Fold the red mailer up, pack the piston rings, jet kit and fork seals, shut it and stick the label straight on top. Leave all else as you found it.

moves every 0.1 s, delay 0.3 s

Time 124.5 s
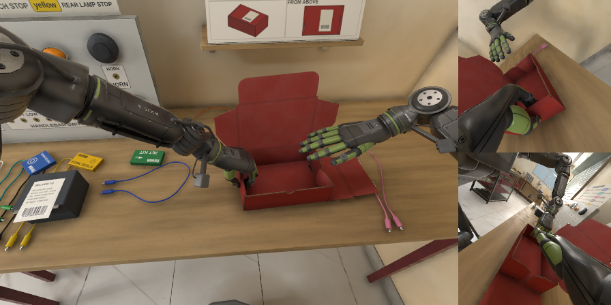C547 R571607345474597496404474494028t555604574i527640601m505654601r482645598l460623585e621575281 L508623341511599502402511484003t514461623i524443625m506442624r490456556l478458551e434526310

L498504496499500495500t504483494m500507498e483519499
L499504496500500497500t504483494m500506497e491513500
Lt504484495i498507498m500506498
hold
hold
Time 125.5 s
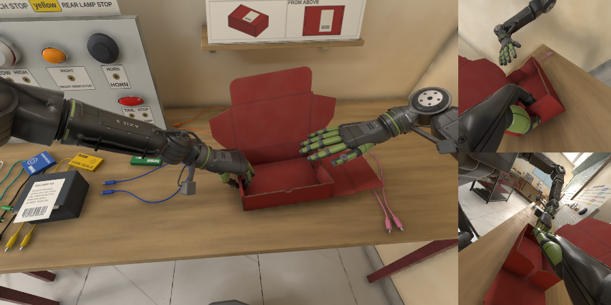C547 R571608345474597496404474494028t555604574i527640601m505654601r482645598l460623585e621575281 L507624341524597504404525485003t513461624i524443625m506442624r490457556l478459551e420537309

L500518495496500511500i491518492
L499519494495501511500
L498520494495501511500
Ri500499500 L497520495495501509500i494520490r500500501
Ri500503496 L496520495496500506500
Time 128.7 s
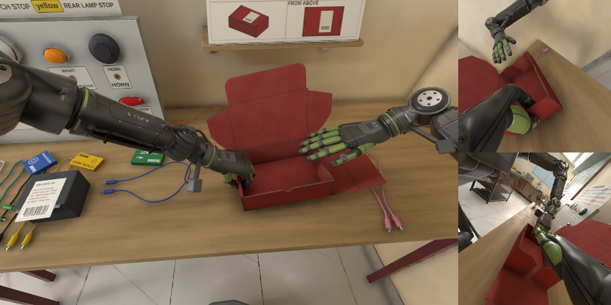C547 R571608345474597497404474494028t555604574i526640601m505654601r482645598l460623585e621576282 L508624340514599502402514485003t511460623i519443625m503442624r490457555l478459551e427532311

hold
hold
L495507500498500497500t509464480i500519492m502517492
L493513498499500494500t508471486i501516494m503514494l500499499
L492514499500499492500t507477490i503512495m504510496
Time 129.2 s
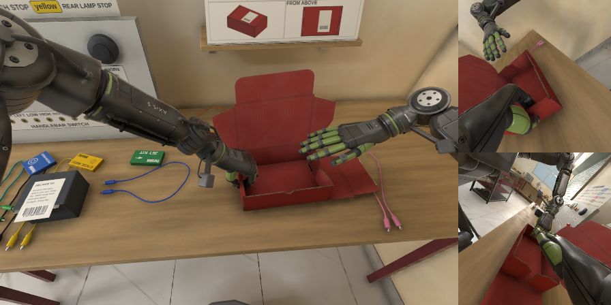C547 R571608345474597497404474494028t555604574i526640601m505654601r482645598l460623585e621576282 L508624341502600501401503485003t511460623i519443625m503442624r489457555l478459551e439523310

L492511499500499491500t507480492i504510496m505508497
L495509497499500490500t505483494i500509497m501507497
L496507497499500491500t504485495i499508498m500506498
L498505497500500492500t503486495i499507498m500505498
L499504497500500494500t503487496
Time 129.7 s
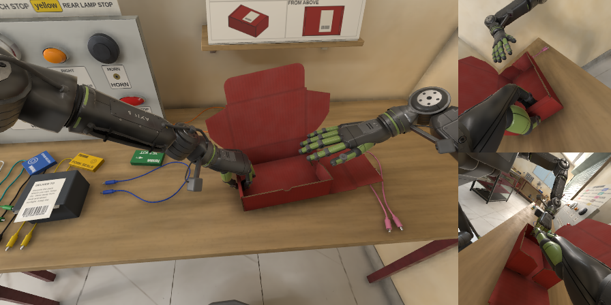C547 R571608345474597496404474494028t555604574i526640601m505654601r482645598l460623585e621575281 L507624341517599503403517484004t513461624i523443625m506442624r489457555l477458550e428530310

Lt503487496i499506498m500504499
L499504498499500499500t503488496i499505498
hold
hold
Lt502489497
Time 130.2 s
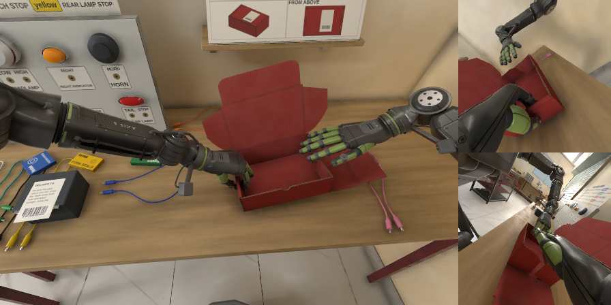C547 R571608345474597496404474494028t555604574i526641601m505654601r482645598l460623585e622575281 L507624340526596503405527484005t513462624i523443625m506442625r489457556l477458550e418539309

hold
L500505497t503485495i499507498m500505498r500501501l501501501
Ri500499500 L500507497t505472488i498513495m499511495r501501502l501501502
Ri500503496 L500510497t507460477i496520491m499518490
L500513497498500504500t507459477r500500501
L501516497497500509500r499500500l500500499
L501517497497500512500t507460476
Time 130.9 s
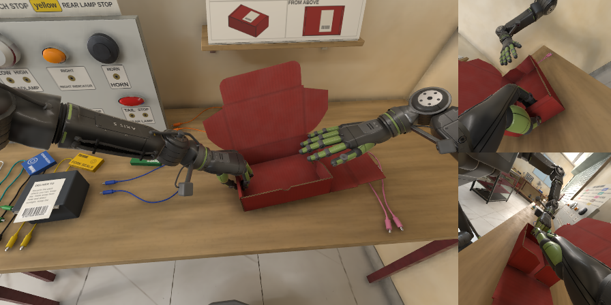C547 R571608345474597496404474494028t555604574i526639602m505654601r482645598l460623585e622575281 L507624340527596504405527484004t514462624i524443625m506443625r490457556l478459552e418539309

L499518497496500513500r500500501
L498519497496501513500
Ri500499500 L497520497496501512500
Ri501503496 L495520496497500508500
L494520496498500505500
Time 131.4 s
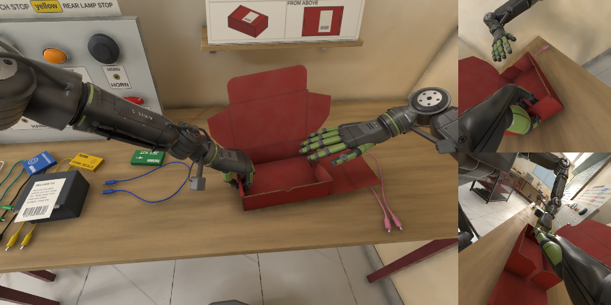C547 R571608345474597496404474494029t555604574i526641601m505654601r482645598l460623585e621576282 L508624341511599502402511483002t514461624i528445625m500443624r490457555l478459551e430529311

hold
hold
hold
Ri500499500
Ri500503496 L499501501500500500500t505468485i493515494m504514494
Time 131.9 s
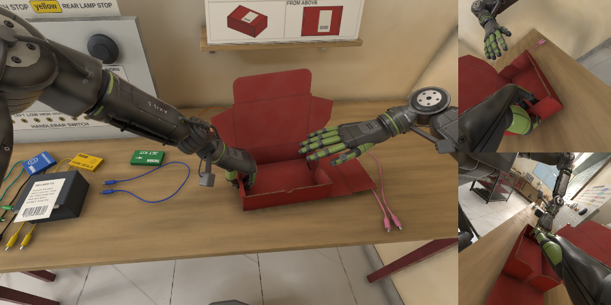C547 R571608345474597497404474494029t555604574i527641600m505654601r482645598l460623585e621576282 L508624342502600502401502483003t514461624i528445625m501443623r490457556l478459551e439523310

L496507498499500499500t501489496i497505498m502505498
L494514496498501497500t500501500i501499500m499499500
L492512494498501497500t500503500i502497500m498497500
R499499499i500499500 L494508494499501496500t500504500i502495500m498495500r500500501
Ri500503496 L498503496499500495500
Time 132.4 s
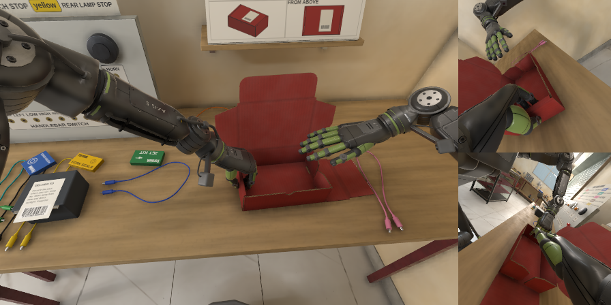C547 R571608345474597496404474494028t555604574i526641601m505654601r482645598l460623585e621576281 L508624341504600501402504483004t514463624i526444625m502443624r490456555l478459551e438523309

L500496498499500495500t501503500i500496500m500498500r500501502l500500501
L499495498500500495500t501502499m501503500r500501502
L499495498500500496500m502504500r500501502
Ri500499500 L499496499500500497500t502497499m502505499r500501502
Ri501502497 L499497499t502494499
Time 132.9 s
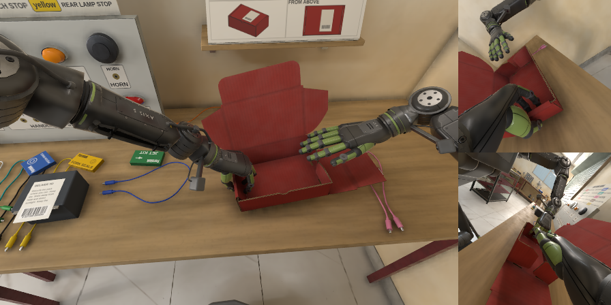C547 R571608345474597496404474494029t555604574i526641601m505654601r482645598l460623585e621575280 L507625339512599501402512484019t513471625i529438625m500437624r490457556l477459551e431528309

Ri501503496 Lt501492499i495502500m505500500r500503509l502502508
Lt501487497i495505499m505502499r500502506l502502506
Lt501482495i496508498m503505497r500500502l501500502
Lt501486496i498506498r500499497
Lt501489498i499505499m500504499l501500498
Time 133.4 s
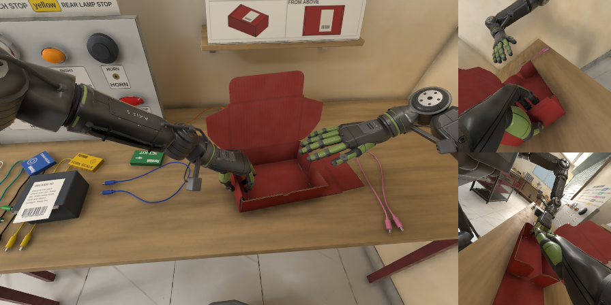C547 R571608345474597496404474494028t555604574i527640601m505654601r482645598l460623585e621575280 L507623339515599501402515485020t515473625i526437625m504439625r490459561l478460556e427530309

Lt500492498i499503499m500502500r500499497l500499498
Lt500489497i500505499m500503499l500499498
L499499499500499500500t502477491i498511496m500509495
L499499500500497501500t504464483i497518492m499516491l500500498
L498498500500496501500t505463482i497519492m499517491r500500499
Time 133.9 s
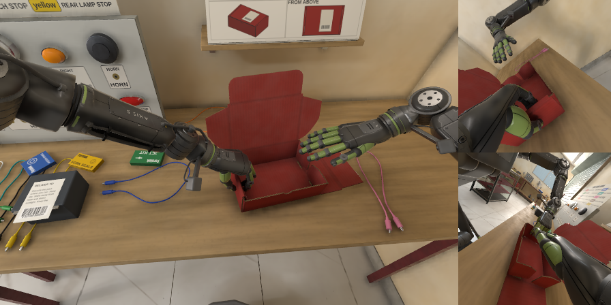C547 R571608345474597496404474494028t555604574i527640601m505654601r482645598l460623585e621575281 L507624339515599501402515484014t515469624i524439625m506440624r490458559l479459554e427530309

L498498499500497501500t505464482i497519492r500500499
L498498499500497501500m502514493r500500499l500499499
L498498499500496501500i495517493m503513494r500500499
L498498499500496501500t504465482
L498498499501497501500m502515492
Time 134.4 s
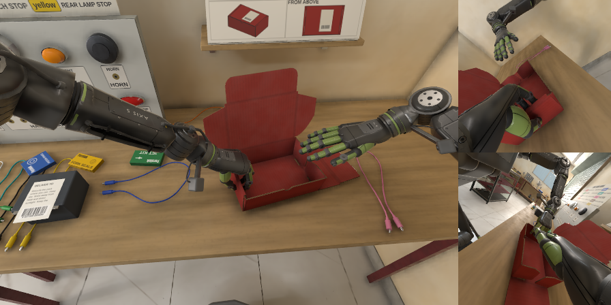C547 R571608345474597496404474494028t555604574i527640601m505654601r482645598l460623585e621575280 L506623340513599501403513479008t515465623i525442624m502444623r490457557l478459552e428528309

L498498499501498501500
L499499500500498501500i498518492m500517491
Lm497519489
Li497516493m495520488
Li496512495m496518489
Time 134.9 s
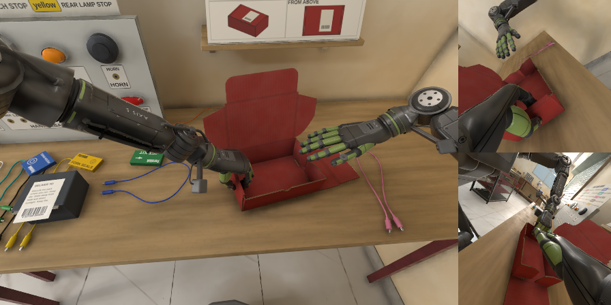C547 R571608345474597496404474494028t555604574i527641601m505654601r482645598l460623585e621575280 L506623340511599502404511474007t516465623i523442625m509443624r490457556l478458551e429526308

Lm499516491
hold
Ri500499500 Li497513494m498517490
Ri500503496 Lm496518488
hold
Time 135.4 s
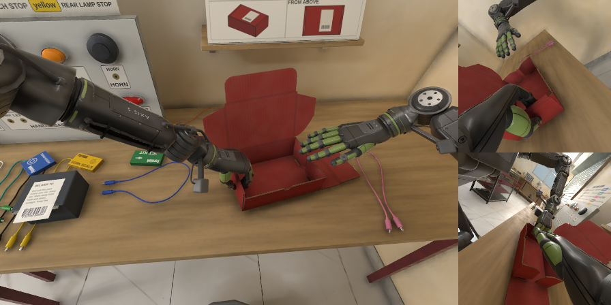C547 R571608345474597496404474494028t555604574i527641601m505654601r482645598l460623585e621575280 L506623340510599502404511473005t515464623i524443624m508444623r490457556l478458551e430526308

L499498498m498517490
L498497496m499516491
hold
hold
Ri500499500 Lm501514493
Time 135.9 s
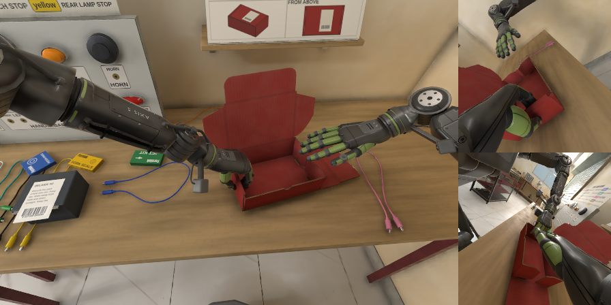C547 R571608345474597496404474494028t555604574i526641601m505654601r482645598l460623585e621575280 L506623339510599502404511473005t515464623i525443624m507444623r490457556l478458551e429525308

Ri500503496
hold
L499502499t503467483i497514494m500516491
L499505499
Ri500499500 L499506499500500502500m501515491
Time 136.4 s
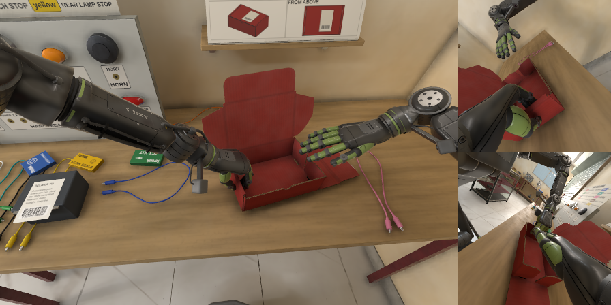C547 R571608345474597496404474494028t555604574i526639602m505654601r482645598l460623585e621575280 L506623339511599502404511473005t515463623i524443624m506443624r490457556l478458551e429525308

Ri501503496 L500506499499500504500i497513495m504510495
L500509499498500504500m502512493
L500511498497500504500i496512495m498517490
L499513498497500504500t505465481i495516493m499513493
L499514498498500504500
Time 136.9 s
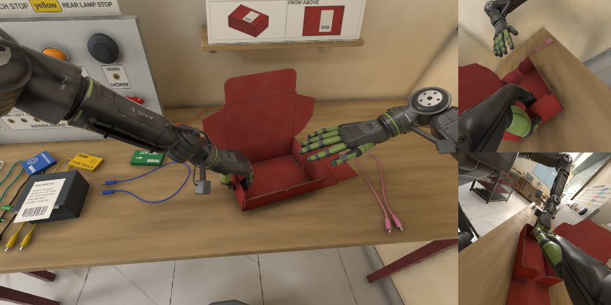C547 R571608345474597496404474494028t555604574i526640602m505654601r482645598l460623585e622575281 L506624340507600503404507473005t515464623i525444624m507444623r490457555l478458551e432525309

Ri500499500 L499515498498500503500
Ri500503496
Ri500503496
L498516497
hold
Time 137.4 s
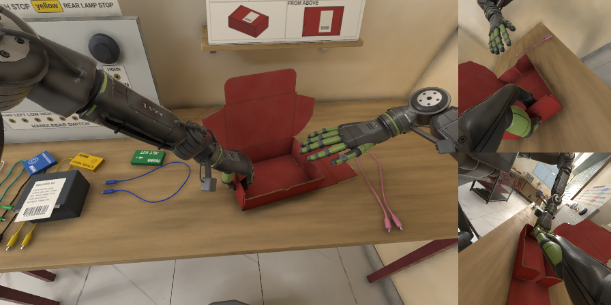C547 R571608345474597497404474494028t555604574i526639602m505654601r482645598l460623585e621576282 L506624341501600502404502473003t515463623i524445624m507445622r490457554l478458551e439522309

hold
Lt504471486i497512495m498509496r500500501
Lt503477490i497508496m498506497
L499517497t502481493i498506498m499504499
Lt502484494i499505498m499503499
L498517497t501486495i499504499m500502500
Lt501487496i499504499m500501500
L498517497t501488497i499503499
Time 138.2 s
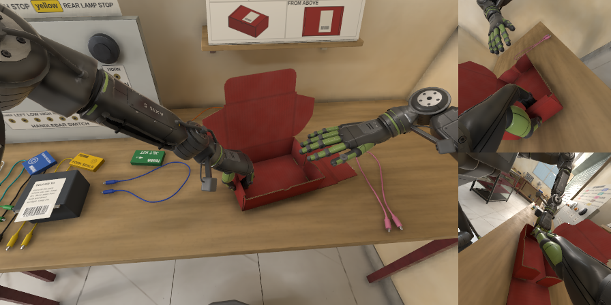C547 R571608345474597497404474494028t555604574i526640601m505654601r482645598l460623585e621576282 L506625341501600502404502473005t515464623i523444623m506445622r490457554l478458551e439521309

Lt501489497m500501500
L497518497i500503499
Li500502499
L497517496497500500500t501489497
Lm500501500
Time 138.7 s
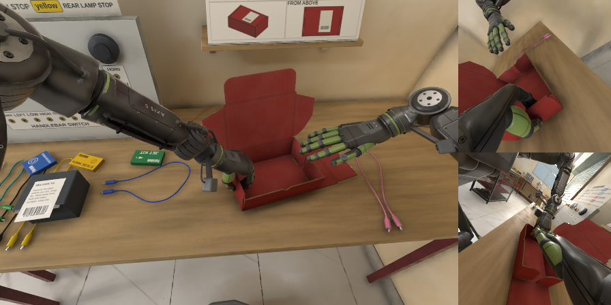C547 R571608345474597497404474494028t555604574i526640601m505654601r482645598l460623585e621576282 L506625341501600502404501473007t516466623i523444624m506444623r490457553l478458551e439522309

hold
L497517496
Lt500489497
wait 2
L497513496t501479493i499507498m499505498r499500505l501501501
L497509496t504467484i498513495m499511494
L497505497t505463480i497516493m499513492r500500504l501500500
L497502497497500499500t505462479i497517492m499514492r500500503l500500499
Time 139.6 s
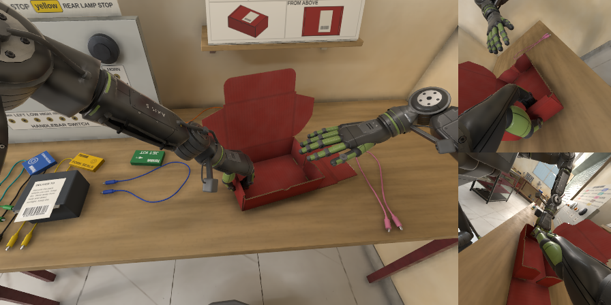C547 R571607345474597497404474494028t555604574i526640601m505654601r482645598l460623585e621576282 L506625341500600503404501473008t516467624i523444624m506444623r490457552l478458551e440521309

L497501496497503499500
L496501495498506499500
L495501495498507499500t503461478i491514493m496512493
L495501495498508498500
L496501495498508498500
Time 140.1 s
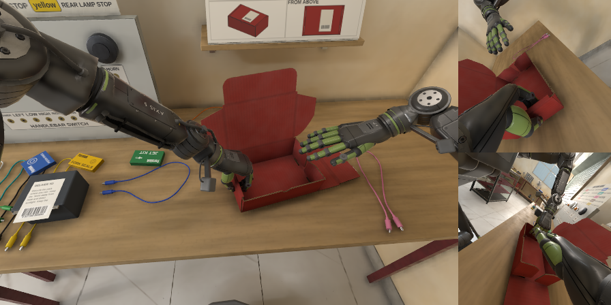C547 R571608345474597496404474494028t555604574i526641601m505654601r482645598l460623585e621575281 L505625340500600501403500475003t518465623i529447623m509447622r490457554l478459551e439520308

L495501495498508499500t504463480i495518492m499514493
L495501496499508499500e494507502
L495501496499507499500e492508502
Ri500499500 L495501497499504500500e495506502
Ri500503496 L497501497e499503501
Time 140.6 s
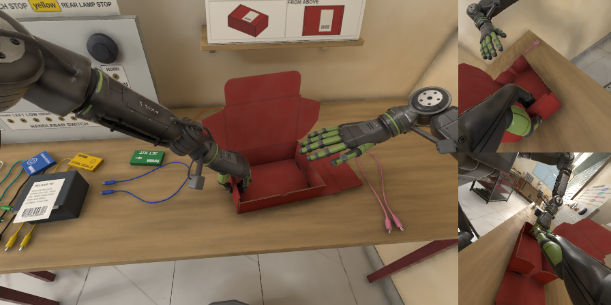C547 R571608345474597496404474494028t555604574i526641601m505654601r482645598l460623585e621575281 L503625338501600500401501489003t516463623i523444624m506446623r490457554l478459551e437522308

hold
L499501498
Ri501503497 Lm496514491r500500501
Rt511492504i499498502m499492508r500498501
Rt523468520i494486512m499453524r501476517l501492507
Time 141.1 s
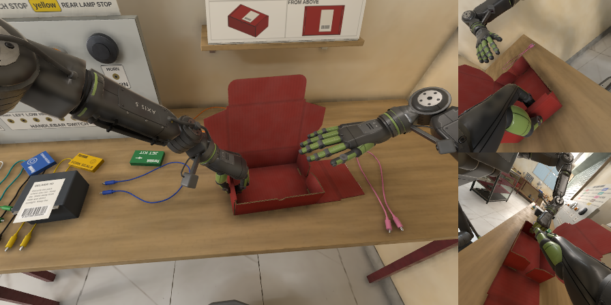C547 R571608345474597496404474494028t555604574i526640601m505654601r482645598l460623585e621575281 L502625338501600500400501496003t517463623i521445624m509446623r490457555l478459551e434523308

Rt514438538i490473520m500408508r504426518l506460519
Rt480415545i491469519m502405469r507403482l515426502
Rt441414530m502441450r506425454l517429468
Rt446444512i498489505r504470453l505458459
Rt467471499l506490471
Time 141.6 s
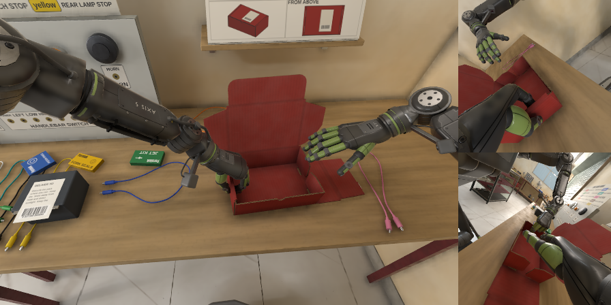C547 R571608345474597496404474494025t576575593i520628612m504602625r484614617l462609596e621575281 L502625338501600500400501496003t517463623i521445624m509446623r490457555l478459551e434523308

Rt488490497m500500497r500500492l504500494 Lm496515491
Rm500500499l502501496
Rl501501498 L499504498
Rl501500498 L499507498
Rl500500499 L499509498
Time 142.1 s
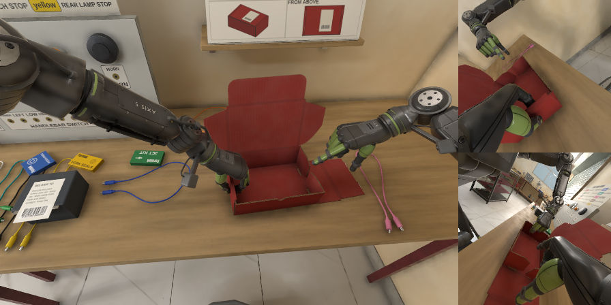C547 R571608345474597496404474494071t517489624i515606624m506544575r490540567l478538562e621575281 L502625338501600500400501496003t517463623i521445624m508446623r490456555l478459551e434523308

L499512498
L499513498t504463479m499513492
L499514498
L499515498499500503500
L499515498498500506500
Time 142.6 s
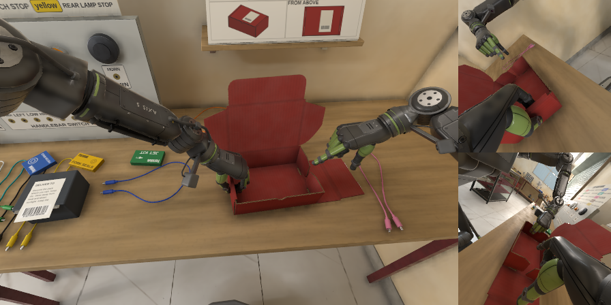C547 R571608345474597496404474494072t515488623i515606624m506544575r490540566l478539559e621575281 L502625338501600500400501496003t516464623i521445624m506447623r490457554l478459551e435524309

L499515498498500507500
L499515498498500507500
L499515498498500507500
L498515498498500507500
L498515498499500505500
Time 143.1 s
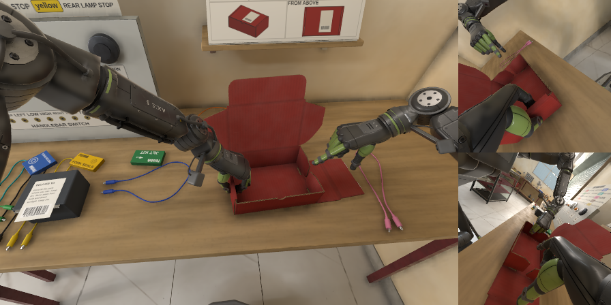C547 R571608345474597497404474494072t515488623i515606624m506544575r490540566l478539559e621576282 L503625339494600500400494496003t517465623i521446624m508447622r490457555l478459551e441521309

hold
hold
Lt504463482i499513494m497510496
L496515498499501498500t503468485i500511495m497508497
L496516498499501495500t502471488i500509496m498506498
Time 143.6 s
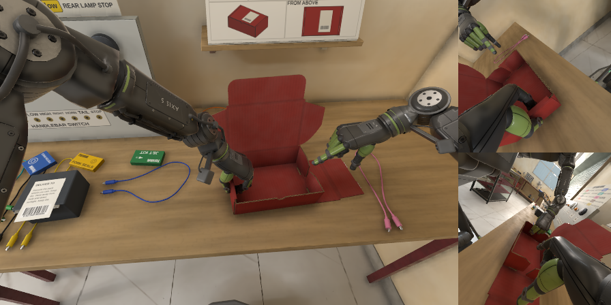C547 R571607345474597497404474494072t515488623i515606624m506544575r490540566l478539559e621576282 L503625339486599499401486496003t516466623i521448623m508448621r490457556l478459551e447519309

L496516498500500493500t502474490i500508497m500505498
L496516497500500493500t501476491i499507498m500503499
L496516497499501493500t501476491i499505498
L496516498499501494500t501477492m500502500
L497516498499500495500t501478492i499504498m500501500
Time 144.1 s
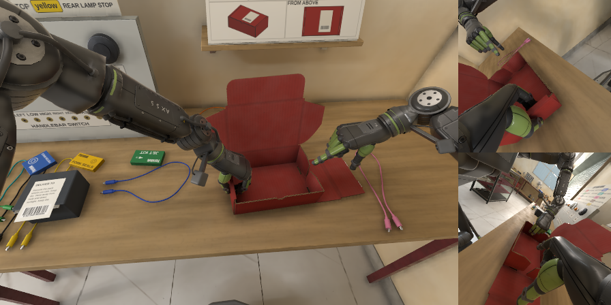C547 R571607345474597497404474494072t515488623i515606624m506544575r490540566l478539559e621576282 L503626339493600500400493496003t517467624i523448623m506449621r490456555l478459551e442522309

L498516498498500496500
L499516498i499504499
L499516498498500498500
Lt500479493
L500516498
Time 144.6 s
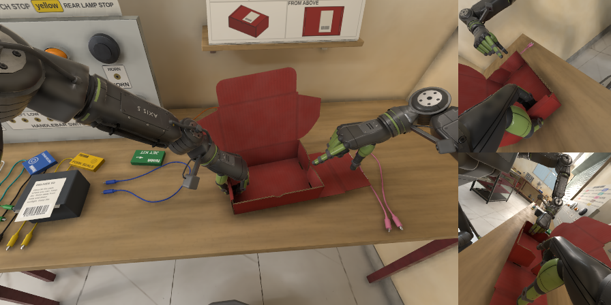C547 R571607345474597497404474494072t515488623i515606624m506544575r490540566l478539559e622576282 L502626339501600501400501497004t517467624i523448623m506449621r490457553l478459551e434526310

L500516498
hold
L500516498
hold
hold
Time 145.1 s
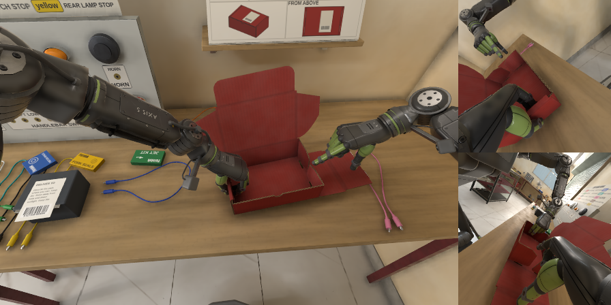C547 R571607345474597497404474494072t515488623i515606624m506544575r490540566l478539559e622576282 L502627339501600502400501497004t517468624i522448623m506449621r490457552l478459551e434527311

L500513498497500500500t500480493i500503499m500499500
L500508498497500501500t500481494
L500504498497500502500i500502499
L499502498497499503500t500482494
L499502498497499503500t500483495
L499501498498500503500i499504499m500501500
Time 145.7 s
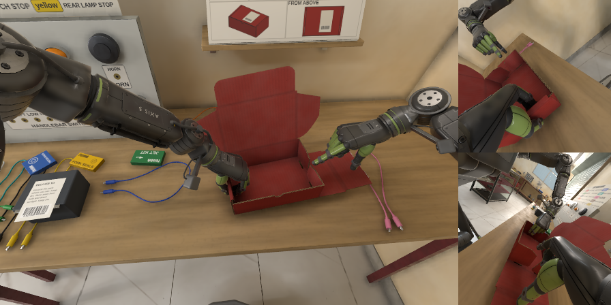C547 R571607345474597496404474494072t515488623i515606624m506544575r490540566l478539559e622575282 L502627338499600501400499497005t517467624i523447623m506448621r490457552l478459551e435525310

L498501498498500503500t500485495
L498500498498500503500i499506498
L498501498498500503500
hold
L498501498499500501500
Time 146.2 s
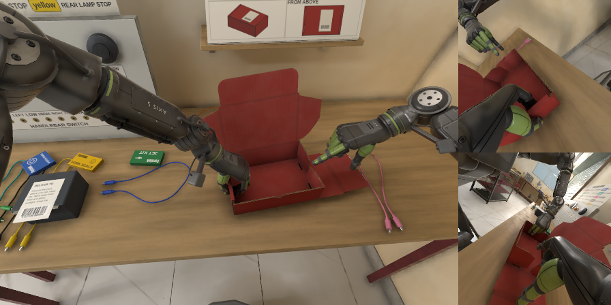C547 R571608345474597496404474494072t515488623i515606624m506544575r490540566l478539559e621575281 L502626338492600499400492496005t517465624i523445624m506447622r490457554l478459551e441522309

hold
hold
L499501498
hold
hold
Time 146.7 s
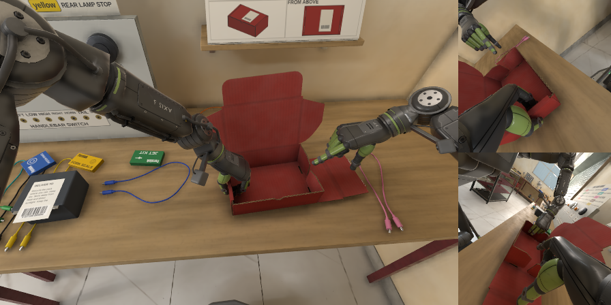C547 R571608345474597496404474494072t515488623i515606624m506544575r490540566l478539559e621575281 L502626338489599499401489496005t517466624i523445624m506446623r490457554l478459551e443520308

R496499501502499498500t500515502i500489502
R493500502505499497500
R492500503506500497500t500513501i500487501
R492499503506500497500i500489493
R492499503506500496500i500490489
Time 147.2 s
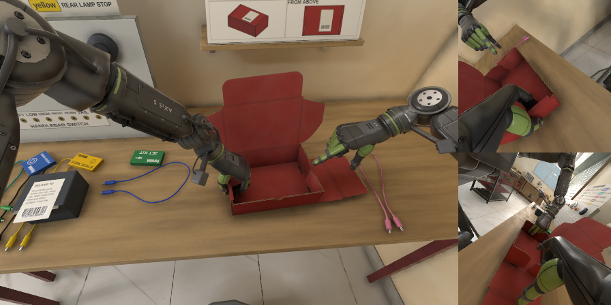C547 R570608345475597497403475493068t515490623i515603625m506544575r490540566l478539559e621575281 L502626338488599499401488496005t517466624i523445624m506446623r490457554l478459551e444520308

R492500503506499496500i501489483
R492500503506500497500t500499497i501490488
R491500503506500497500t500504493i501490493
R492500503506500497500t500510486i500497499
R492500503506499497500t500511484i500495500
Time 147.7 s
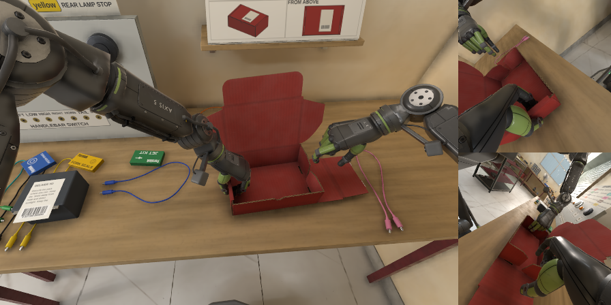C547 R567608348482598508402482490043t515504625i516581614m506544575r490540566l478539559e621575281 L502626338489599499401488496005t517466624i523445624m506446623r490457554l478459551e444520308

R492500503506499496500t500510488i500497500 Lt500486496m500503499
R492499503506500496500t501509494
R492499503506500497500t500499500i501498499
R492500503506500497500t500501499i501495498m500500498r500500498l501500499
R492501503506500497500t501503499i500499500m500500499r500501500l501500500
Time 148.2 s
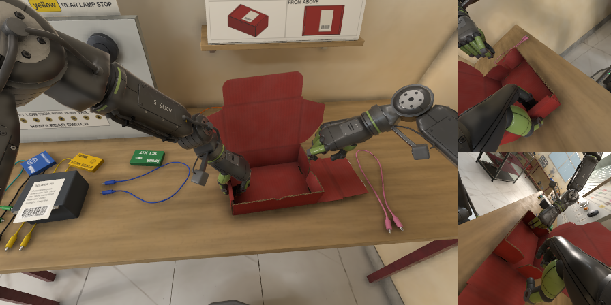C547 R563609350488598518401490488026t516517608i517571608m506544575r490540566l478539559e620576282 L502626338489599498401488496005t517466624i523445624m506447623r490457554l478459551e444520308

R493501503505500497500t501505499i500501501r500500501
R493505504504499497500t501504500m500500501r500500501
R494509504504499498500t500502499i500497499m501500500r500500499
R496515505503500499500t500503500i500495500m500500501r500500499
R497518505t500504500r500500501
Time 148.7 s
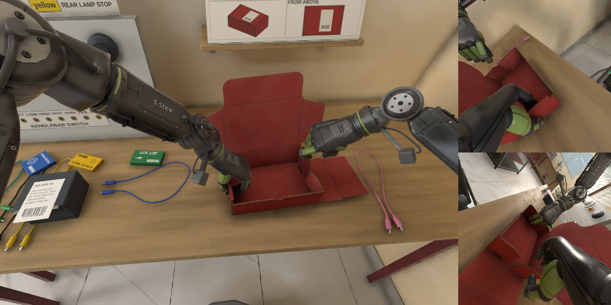C547 R559610353493596528401497487019t517522606i517568607m506544573r490540566l479539559e620576282 L502626338489599498401488496005t517466625i523446624m506447623r490457554l478459551e444520308

R498521506i500496501r500500501
R498521506500500499500t500503500i500498500
R498513503t500503500
Rt500503500
Rt501501499i501496499m500500499r500500499 L498502498t501485495i499505498
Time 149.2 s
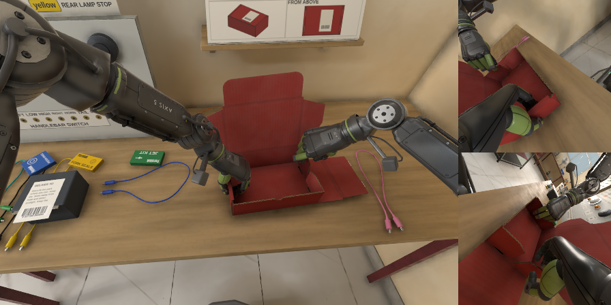C547 R558619357495595532401500486012t517527606i518564608m506543574r490540566l479539559e618580284 L502626338489599498401489496005t517466625i523446624m506447623r490457554l478459551e444520308

Rt501504498i501493497m500500497r500500497l500500497 Lm500502498
Rt501506497i502490496m500500497l501500497
Rt500507497i501492496m500500497r500500497
Rt501506498i501494498m500500497r500500497l501501497
Rt500505499i500496500m500500497r500500497
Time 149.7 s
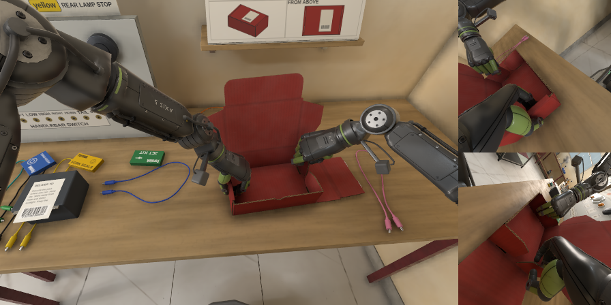C547 R558622358496595532401501486006t518531605i518560607m506543573r490540565l479539559e616582284 L502626338488599499401488497005t517466625i523446624m506447622r490457554l478459551e444520308

Rt500504499i500496500m500500497r500500497l500500498
Rt500505499i501495499m500500497r500500497l500500498
Rt501507498i501494498m500500497l500500498
Rt501507497i501493497m500500497r500501498l500501498
Rt501508497m500501498r500501498
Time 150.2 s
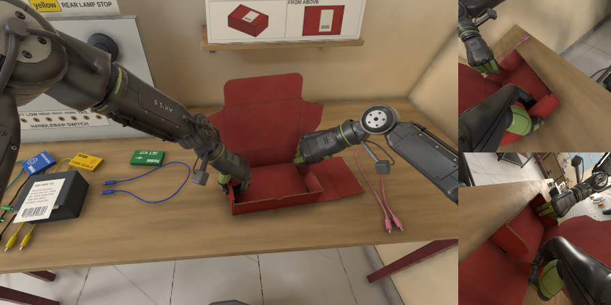C547 R558622358496595532401500486000t518537604i519553605m506543568r490540560l479540554e617582284 L502626338488599499401488496005t517466625i523446624m506447622r490457554l478459551e444520308

Ri502492496m500501498l500501499
Rr499501499l500501499
Rm500501499
R500499500
Rt501508496r500502499
hold
